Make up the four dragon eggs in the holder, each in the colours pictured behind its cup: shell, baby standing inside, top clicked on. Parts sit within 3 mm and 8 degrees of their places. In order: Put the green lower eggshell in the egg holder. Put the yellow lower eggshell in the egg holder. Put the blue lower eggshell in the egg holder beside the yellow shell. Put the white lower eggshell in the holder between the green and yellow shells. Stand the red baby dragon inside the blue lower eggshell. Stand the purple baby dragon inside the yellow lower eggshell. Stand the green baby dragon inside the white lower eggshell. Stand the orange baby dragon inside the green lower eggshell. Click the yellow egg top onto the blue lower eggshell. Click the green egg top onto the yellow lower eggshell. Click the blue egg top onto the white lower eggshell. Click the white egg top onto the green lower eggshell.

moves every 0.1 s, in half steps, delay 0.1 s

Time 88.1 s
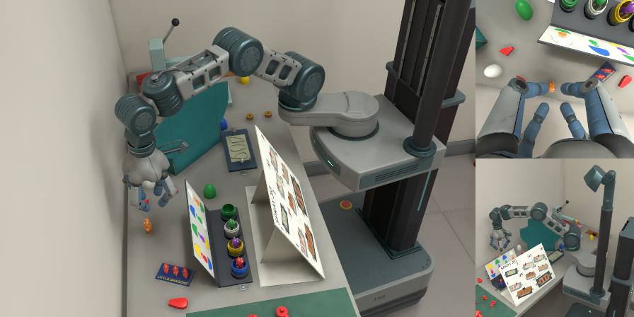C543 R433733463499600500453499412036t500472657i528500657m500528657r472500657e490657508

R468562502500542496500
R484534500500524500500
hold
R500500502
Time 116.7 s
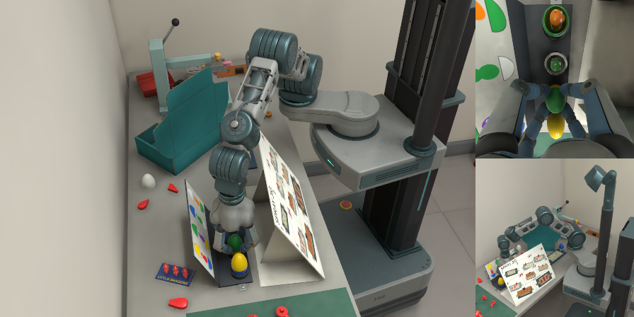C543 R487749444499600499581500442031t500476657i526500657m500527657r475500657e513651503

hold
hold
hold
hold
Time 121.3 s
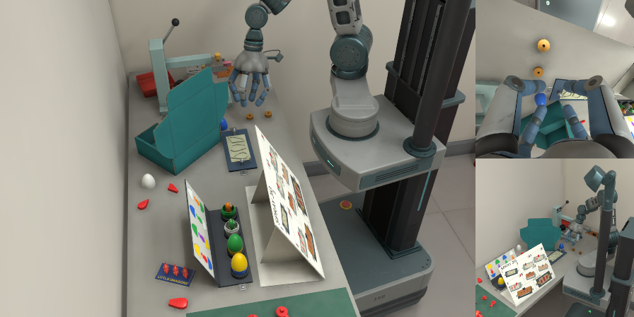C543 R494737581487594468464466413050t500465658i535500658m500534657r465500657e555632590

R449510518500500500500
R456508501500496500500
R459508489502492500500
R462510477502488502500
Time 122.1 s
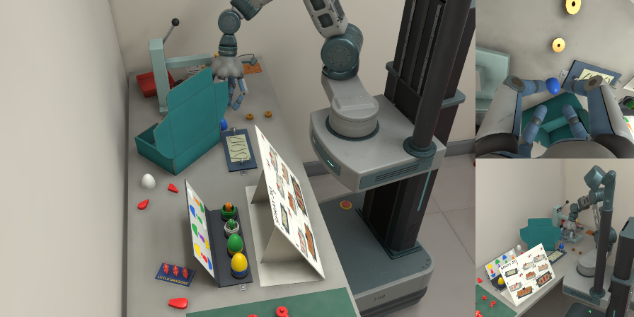C543 R476741577492594467476466409050t500465658i535500658m500534657r465500657e536637591

hold
hold
hold
hold
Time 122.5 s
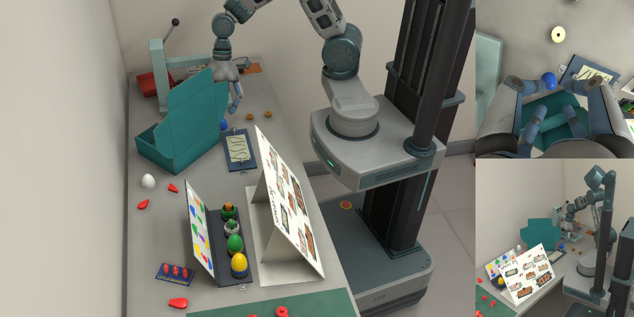C543 R475742575493594467479466408050t500465658i535500658m500534657r465500657e535638591

R500526498
R498550496
R498554496
R500542500t500501500i499500500m500499500r501500500
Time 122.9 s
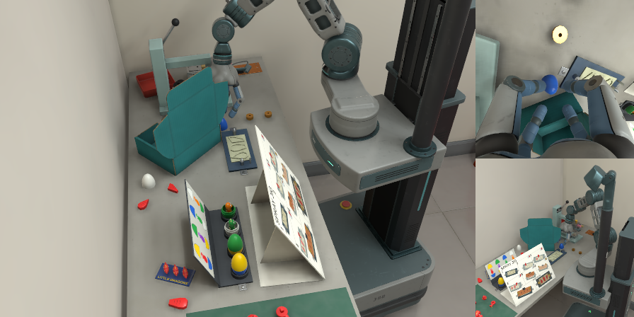C543 R474749574493594467479466408050t500465658i535500658m500534657r465500657e531640591

R502528500t500504498i494500498m500494498r505500498
R500518500t500501500i499500500m500499500r500500501
R500508500t500503499i495500499m500496499r504500499
Rt500505499i492500498m500493498r507500498
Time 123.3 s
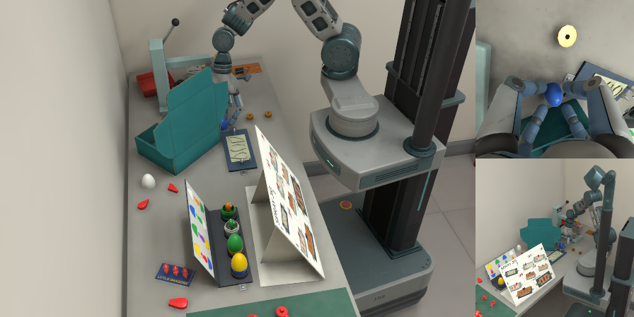C543 R475754574493594467479466408045t500467657i532500657m500532657r467500657e529642592

Rt500500501i501500501m500501501r500500501
Rt500503501i497500501m500498501r502500501
Rt500503501m500499501r501500501
Rt500505500i496500500m500496500r504500500
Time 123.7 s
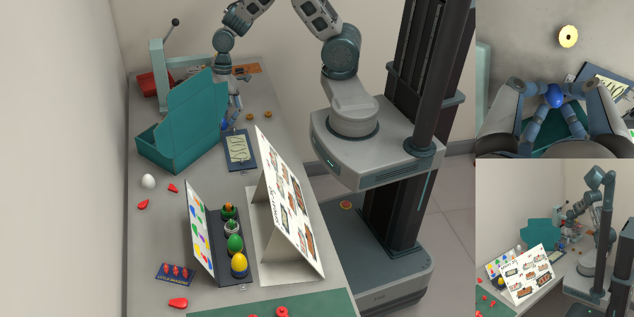C543 R474754574492594467479466408040t500470658i529500657m500529657r470500657e529642592

Rt500505500i495500500m500496500r504500500
Rt500505500i495500500m500496500r504500500
Rt500505500m500499500r504500500
Rt500500499i501500500m500501500r504500500
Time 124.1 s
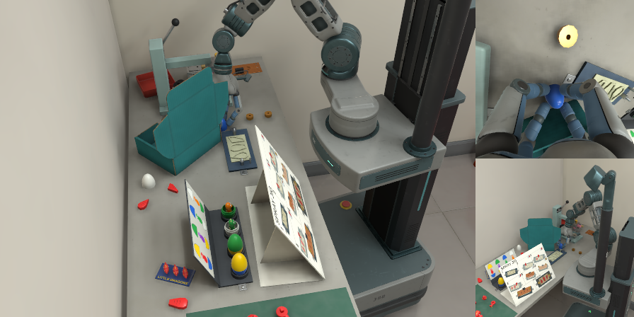C543 R474754574492594467479466408032t500476658i524500658m500526658r475500657e529642592

Rt500502499i498500499m500499500r501500500
Rt500505498i493500497m500493498r504500498
Rt500508497i488500495m500488496r508500496
Ri490500496m500490496
Rt500506498
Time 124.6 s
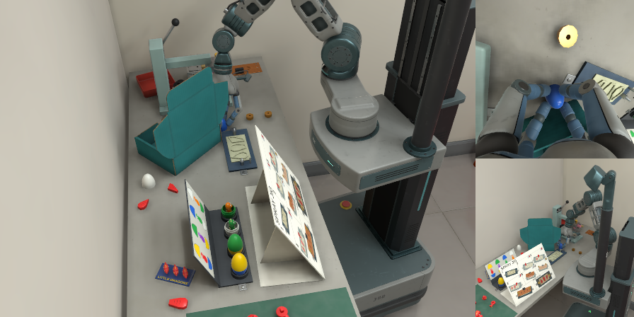C543 R474754574492594467479466408029t500477657i523500657m500525657r476500657e529642592

hold
hold
R499500512
R497500524
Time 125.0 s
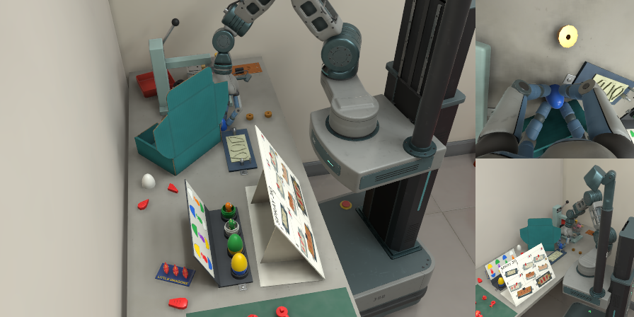C543 R474754575493594467479466408029t500477657i523500657m500525657r476500657e529642592

R494500535
R493500539
R494500535
R497500528
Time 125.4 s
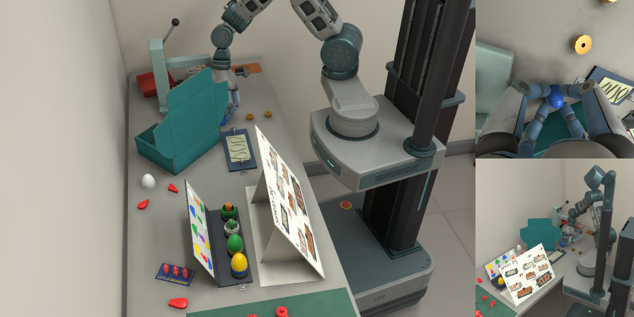C543 R473754583492594467479466408029t500477658i523500657m500525657r476500657e528644596

R498500514
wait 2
Rt500504498i493500497m500494497r505500498
Rt500501499i498500499m500498499r502500499
Rt500499500i501500500m500501500r499500500
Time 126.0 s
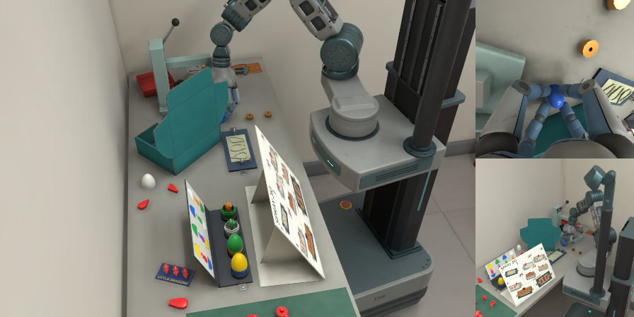C543 R473754584492594467479466408030t500477657i523500657m500525657r476500657e528644596

Rt500497500i503500500m500503500r497500500
Rt500495500i505500500m500505500r495500500
Rt500488500i511500500m500511500r489500500
Rt500491500i509500500m500507500r492500500
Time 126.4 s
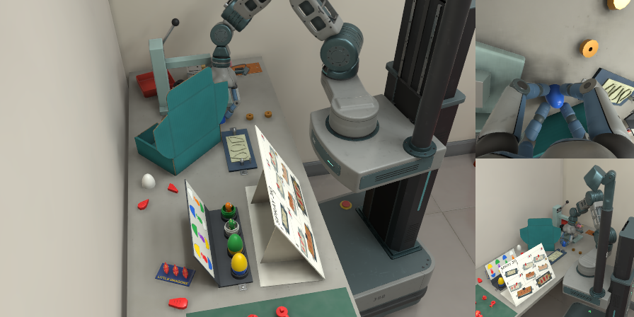C543 R473754584492594467479466408038t500472657i527500657m500529657r472500657e528644596

Ri506500500m500504500
hold
hold
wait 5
R500494500
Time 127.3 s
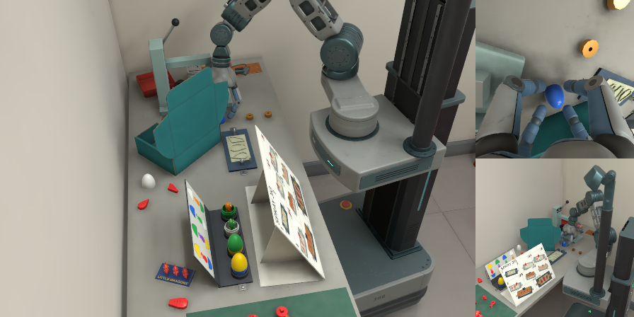C543 R473754584492594467479466408051t500465657i535500658m500535657r465500657e528644596

R500484500
R500476500
R500472500504498500500
R498470498516488498500
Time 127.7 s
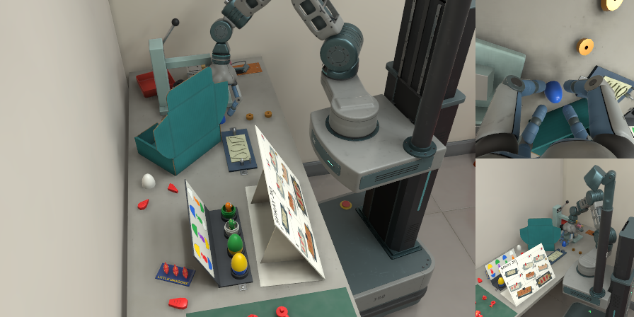C543 R473750585492594468479467408051t500465657i535500658m500535657r465500657e530642595

R497470494531476496500t500499500i501500500m500501500r499500500
R497474490545466495500
R499480490549464496500
R499488494534476498500
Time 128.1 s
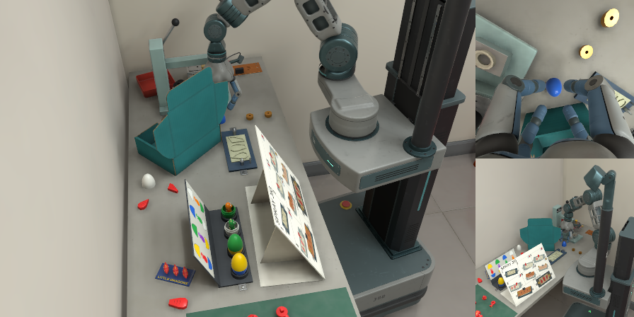C543 R473745584499600493499493400053t500464657i536500658m500536657r465500657e532637584

hold
R500500502504498498500
hold
hold
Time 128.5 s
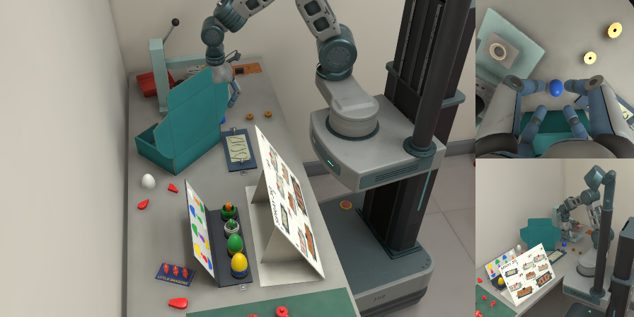C543 R473744584500600500504500400053t500464657i536500658m500536657r465500657e531637582

R500526496
R499552492
R499558494
R500544498i499500500e482522502
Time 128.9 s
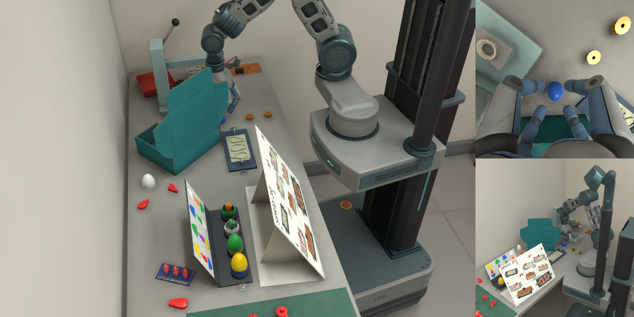C543 R472752583500600500504500400053t500464657i536500658m500536657r465500657e527639582

R502528500t500504499i494500498m500494498r505500499
R502516500t500503500i497500500m500497500r502500500
R498508500t500504499i493500498m500493498r506500498
Rt500499501i501500501m500502501r499500501
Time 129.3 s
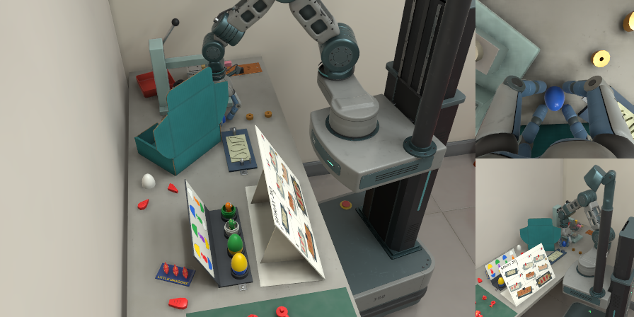C543 R473757583500600500504500400046t500467657i532500657m500532657r468500657e525642582

R500500500t500504499i494500499m500494499r506500499
Rt500503500i498500501m500498501r502500501
Rt500504500i497500501m500497501r503500501
Rt500503501i497500501m500497501r502500501
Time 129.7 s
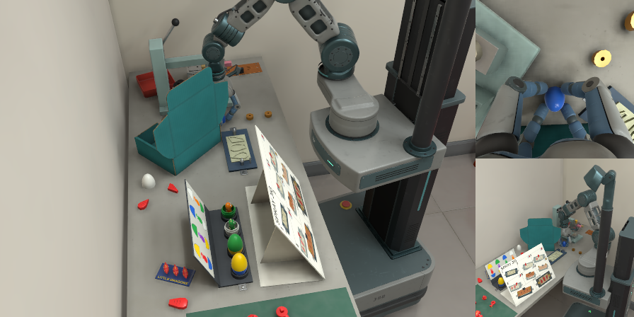C543 R472757583500600500504500400040t500470657i528500657m500529657r471500657e525642582

Rt500503501i496500501m500496501r504500501
Rt500504500i495500500m500495500r505500500
Rt500501500i499500500m500499500r501500500
Rt500505498i492500497m500493497r507500497
Rt500509496i485500493m500486493r514500493
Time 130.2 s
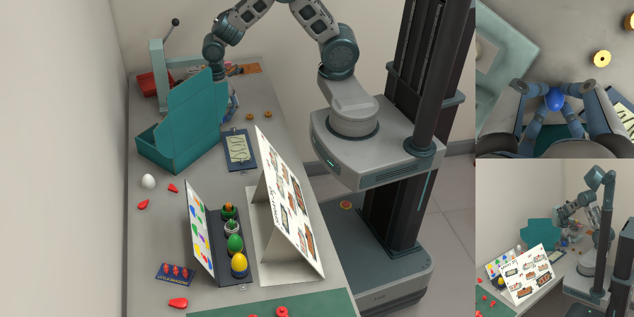C543 R472756583500600500504500400035t500473658i526500658m500527658r472500658e525642582

Rt500512494i480500490m500481491r519500491
hold
Ri482500491
Ri483500492
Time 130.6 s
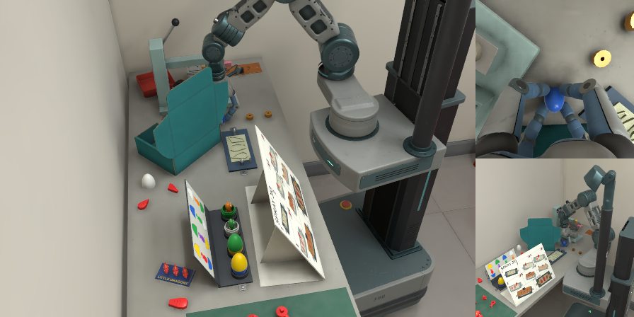C543 R473757583500600500504500400032t500474656i524500657m500525657r474500657e525642582

Rt500510496
hold
R500484500
R500458500
R494430497500498500500
R481408492500494500500
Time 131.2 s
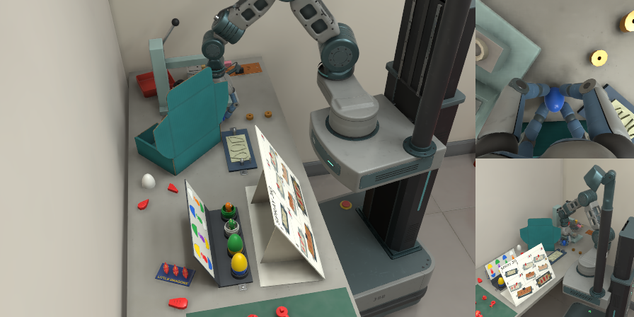C543 R472751583500600500504500400032t500474656i524500657m500525657r474500657e529639582

R470394484500492500500
R462382477500490500500
R459376473500488500500
R457374469500486498500
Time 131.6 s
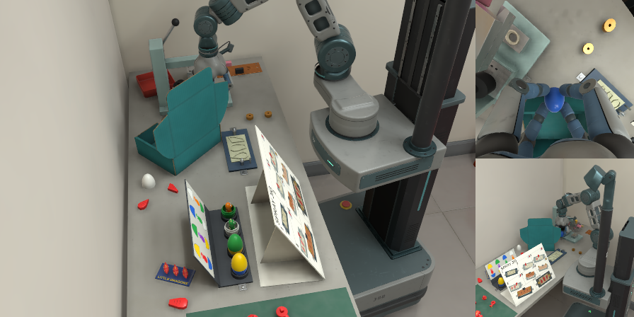C543 R466728579499600500510500400032t500474656i524500657m500525657r474500657e533634580

R460376463500484498500
R465376455500482500500
R474388452500484500500
R484406452500486498500
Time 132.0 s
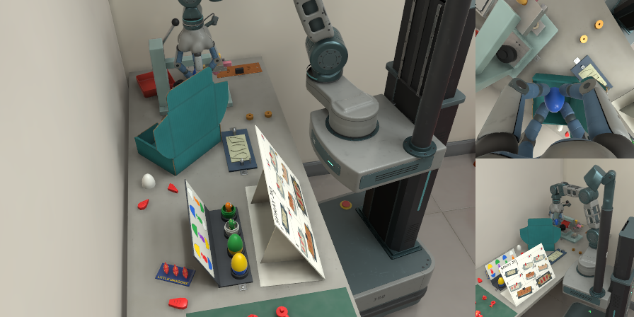C543 R459702571499600500521500402032t500474656i524500657m500525657r474500657e531632575

R490420450500486498500
R497428441500484500500
R507434428500482500500e492490463
R516448415500480498500
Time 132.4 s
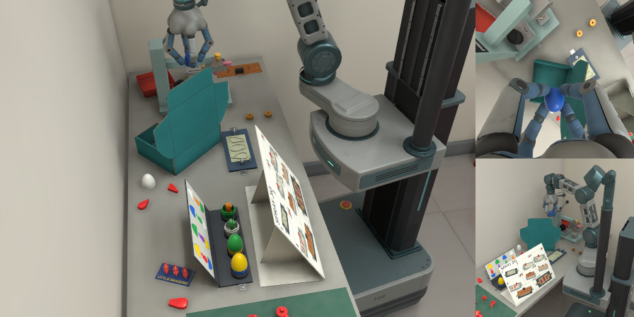C543 R457685560499600500532500405032t500474656i524500657m500525657r474500657e528631570

R524464404500478498500
R533484395500478500500
R538502386500480500500
R539524380500480500500
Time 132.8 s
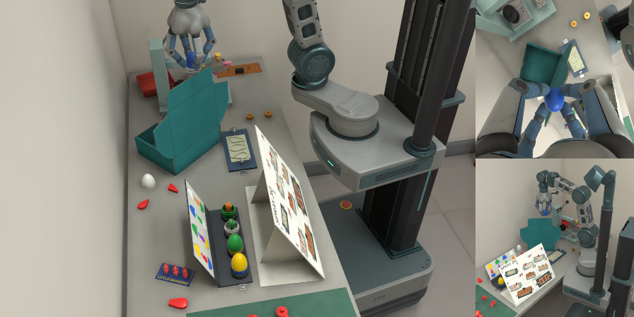C543 R463679539499600500546500411032t500474656i524500657m500525657r474500657e529630563

R539540380500478500500
R538552386498478500500
R533560391500480500500
R531566395500482500500
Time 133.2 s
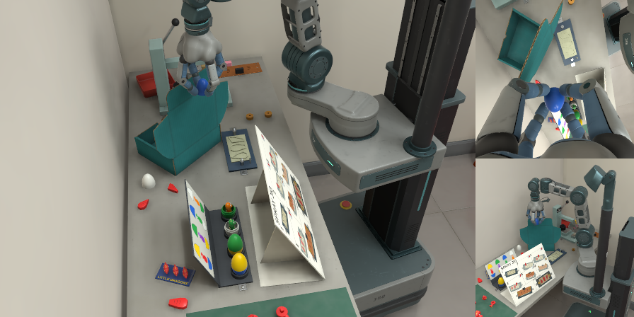C543 R471687515500600500559500419032t500474656i524500657m500525657r474500657e529629556

R529570395500482500500
R527576394498482500500
R527580394498482500500
R525582396498484500500
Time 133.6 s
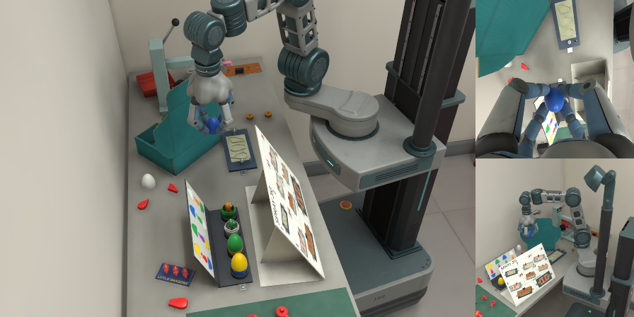C543 R477703493500600501569500428032t500474656i524500657m500525657r474500657e524631544

R524584398498484500500
R524584400498486500500
R524584402498486502500
R520574416498488502500
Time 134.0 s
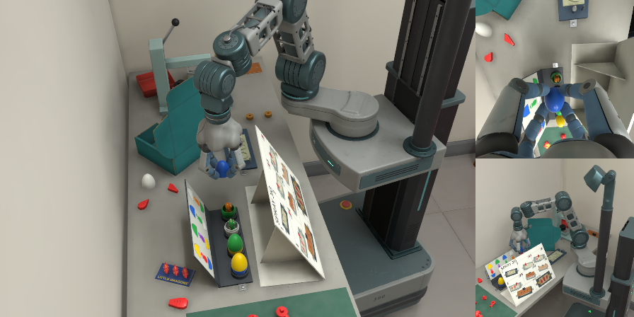C543 R482720471500600501577500436032t500474656i524500657m500525657r474500657e519636527

R516558435498488500500
R509536461498492500500
R504516482
hold
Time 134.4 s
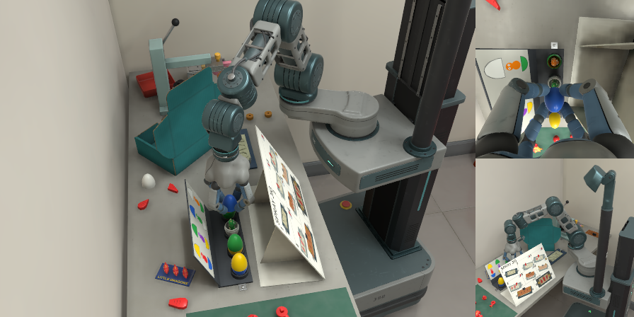C543 R485731459500600500582500442032t500474656i524500657m500525657r474500657e517639519

hold
hold
hold
R500520502
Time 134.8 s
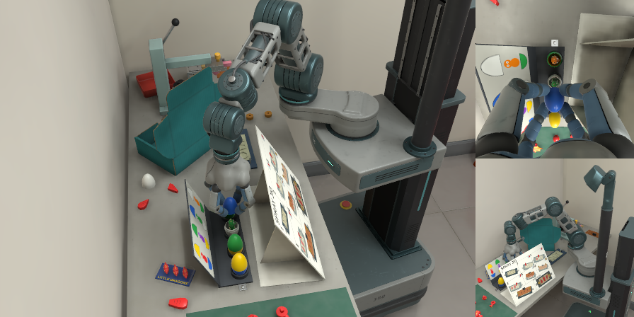C543 R485731459500600500581500442032t500474656i524500657m500525657r474500657e517639519

R500540504
R500552504
R500552502
R500548500t500509497m499482492r519500491
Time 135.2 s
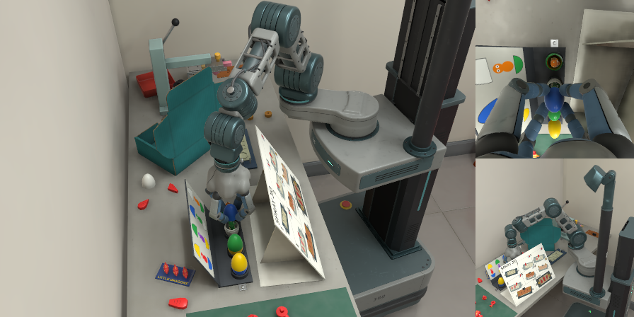C543 R485741460500600500581500442032t500474656i524500657m500525657r474500657e515642516

R500540500m499482491
R500528502m499482492
R500518502t500510496m499483492
R500510500
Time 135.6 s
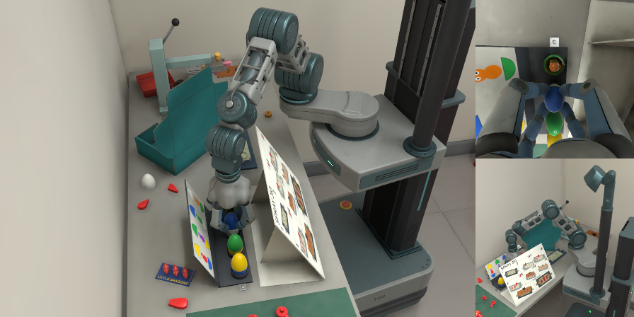C543 R485747460500600500581500442032t500474657i525500657m500525657r474500657e514644514

R502510498
R502514500
R500518502
R500518502
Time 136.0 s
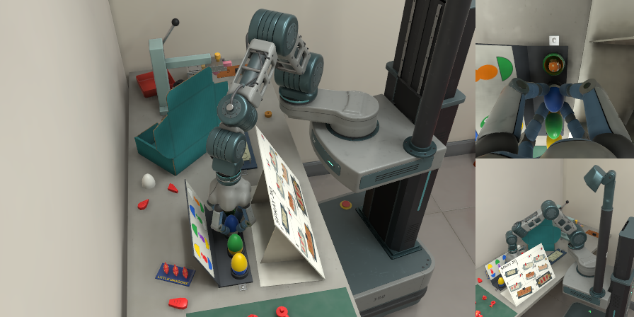C543 R485749460500600499581500442032t500474657i525500657m500525657r474500657e514644513

R500522502
R500526502t500511495r517500492
R500530502
R500530502
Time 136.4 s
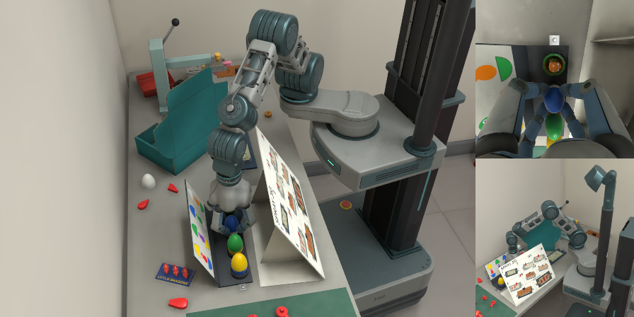C543 R485749459499600499581500442032t500474656i525500657m500525656r474500656e514644513

R500530502
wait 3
R500518502
R500508502t500508497i486500494m500487495r513500495
R500504502t500503499i495500498m500496498r505500498
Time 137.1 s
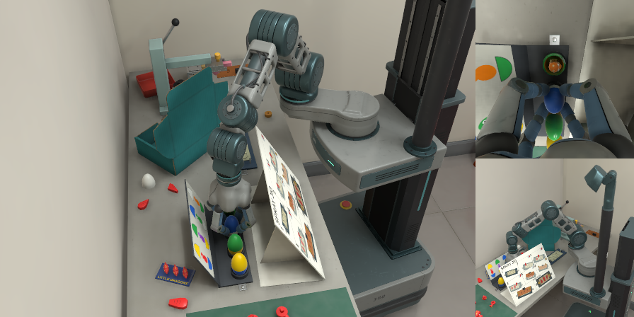C543 R485749459499600499581500442032t500474656i525500657m500525656r474500656e514644513

R500502502t500499500i501500500m500501500r499500500
R500502502t500497500i503500500m500503500r497500500
Rt500495500i505500500m500505500r495500500
R500500502t500492500i509500500m500509500r492500500
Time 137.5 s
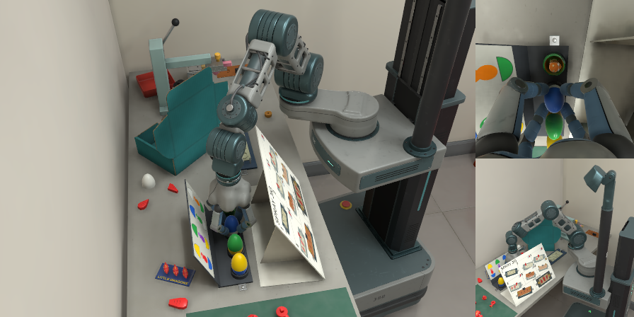C543 R485749460500600500581500442037t500472656i527500657m500528657r471500657e514644513

R500492500t500494501m500508501r493500501
R500468500m500505501r496500501
R500442500
R493424505
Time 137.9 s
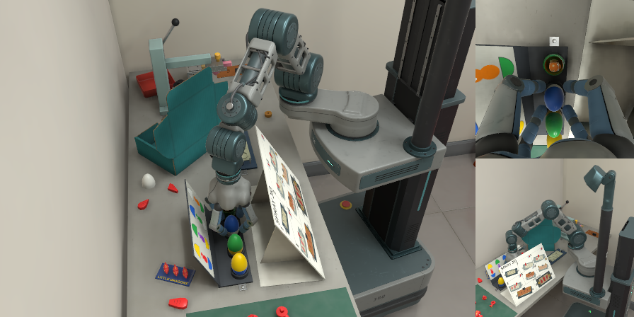C543 R485745460500600500581500442052t500465657i535500657m500535657r464500657e515642516

R484416514t500499500m500501500e508480533
R468414528e503486541
R453416541
R435424551
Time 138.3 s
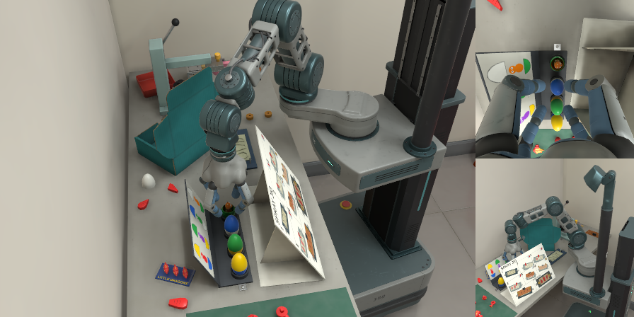C543 R481727464499600499581500442053t500464657i536500657m500536657r464500658e516638524

R425432553r499500500
R419440555
R415448552
R407456549
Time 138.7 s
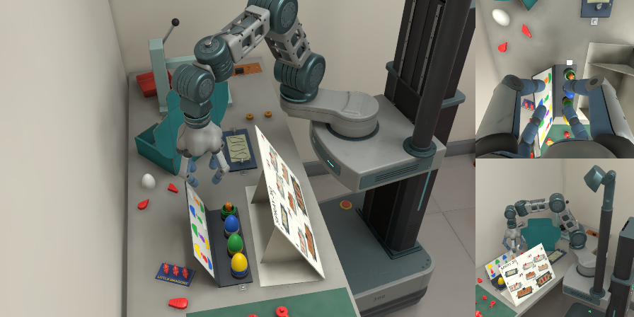C543 R465713475500600499581500442054t500464657i536500657m500536657r464500658e511637529

R404460547
R404462547
R405460549
R411458554e443534501
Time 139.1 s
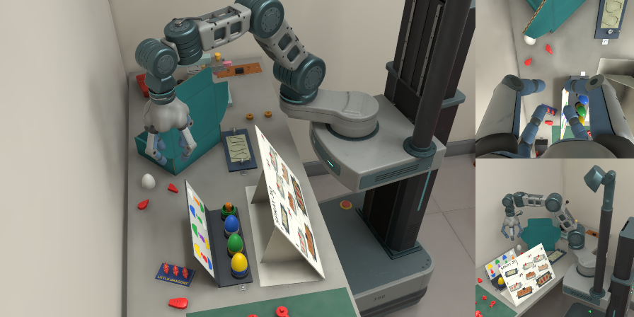C543 R445704485500600500581500442054t500464657i536500657m500536657r463500658e501641529

R420458559502498500500e446528497
R438470559504498498500e456518497
R454486549504496498500e462518501
R464512544506494497500
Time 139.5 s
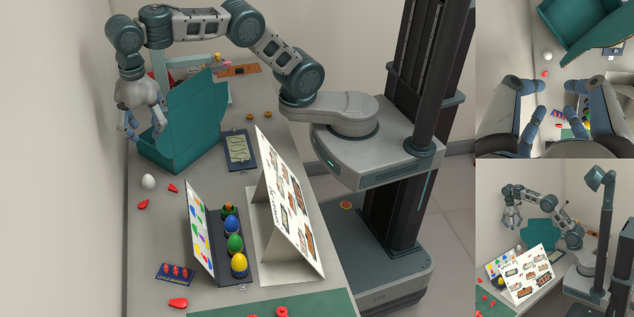C543 R430697497501600502582500443054t500464657i536500657m500536657r463500658e492646528

R471538541506494497500
R476570533506494497500
R483592526506494497500
R487608521507494495500
